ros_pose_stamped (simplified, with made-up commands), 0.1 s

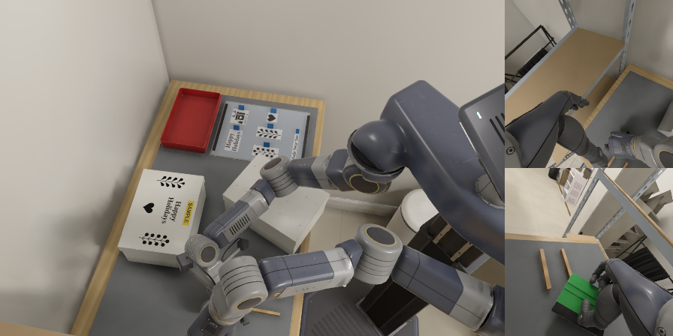R 451 -214 41, -2 2 -100, 3 100 2, 20, tips 16 22 107, 17 70 108, 6 45 63, -10 42 56, -22 41 52. L 541 -164 328, -22 -31 -92, -89 -33 32, 96, tips 15 12 123, 21 -101 126, 4 -106 125, -13 -107 122, -28 -104 102. Base. Camera 588 55 1209, -31 -45 -84, -83 57 1
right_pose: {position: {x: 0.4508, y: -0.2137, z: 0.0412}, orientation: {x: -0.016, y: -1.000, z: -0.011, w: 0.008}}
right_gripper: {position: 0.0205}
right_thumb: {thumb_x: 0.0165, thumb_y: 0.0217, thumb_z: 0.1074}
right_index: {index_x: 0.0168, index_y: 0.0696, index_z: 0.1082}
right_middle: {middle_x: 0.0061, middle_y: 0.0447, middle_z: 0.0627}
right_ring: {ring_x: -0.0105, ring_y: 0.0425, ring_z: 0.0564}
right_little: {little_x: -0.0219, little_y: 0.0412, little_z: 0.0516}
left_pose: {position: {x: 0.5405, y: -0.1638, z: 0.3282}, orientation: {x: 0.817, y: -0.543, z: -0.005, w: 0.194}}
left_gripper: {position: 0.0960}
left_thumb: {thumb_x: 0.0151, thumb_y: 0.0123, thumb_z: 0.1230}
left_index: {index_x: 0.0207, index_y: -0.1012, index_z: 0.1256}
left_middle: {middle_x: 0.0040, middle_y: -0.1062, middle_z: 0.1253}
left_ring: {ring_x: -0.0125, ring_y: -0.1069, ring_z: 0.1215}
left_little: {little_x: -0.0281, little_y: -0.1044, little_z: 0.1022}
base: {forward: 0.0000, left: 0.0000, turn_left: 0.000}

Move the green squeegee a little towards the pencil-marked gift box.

right_pose: {position: {x: 0.4407, y: -0.2127, z: 0.0420}, orientation: {x: 0.062, y: -0.998, z: -0.020, w: 0.009}}
right_gripper: {position: 0.0053}
right_thumb: {thumb_x: 0.0165, thumb_y: 0.0299, thumb_z: 0.1047}
right_index: {index_x: 0.0182, index_y: 0.0601, index_z: 0.1047}
right_middle: {middle_x: 0.0061, middle_y: 0.0447, middle_z: 0.0626}
right_ring: {ring_x: -0.0106, ring_y: 0.0427, ring_z: 0.0560}
right_little: {little_x: -0.0214, little_y: 0.0412, little_z: 0.0517}
left_pose: {position: {x: 0.5403, y: -0.1640, z: 0.3280}, orientation: {x: 0.817, y: -0.544, z: -0.005, w: 0.194}}
left_thumb: {thumb_x: 0.0151, thumb_y: 0.0120, thumb_z: 0.1231}
left_index: {index_x: 0.0209, index_y: -0.1054, index_z: 0.1239}
